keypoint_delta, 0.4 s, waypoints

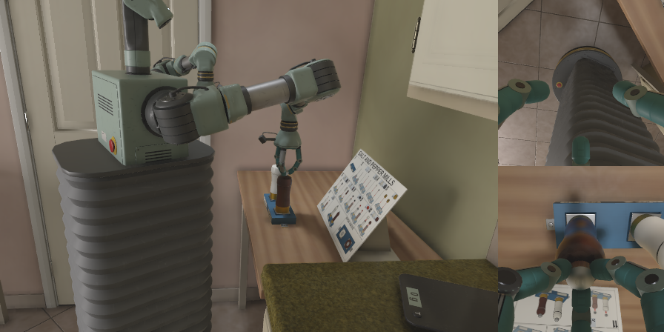R 147 418 1175, 0 100 0, 42 0 91, 18, tips 0 -18 146, 15 9 146, -14 8 146. L -153 279 1319, 0 100 0, 100 0 0, 65, tips 0 40 146, 35 -20 146, -35 -20 146. Base. Camera 605, 1 33 95, 100 -4 0

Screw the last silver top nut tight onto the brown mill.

R500499499495500525505500478t500516491i480488487m521487486 L500500500504500499495500499t500500500i500500500m499500500 B500500500
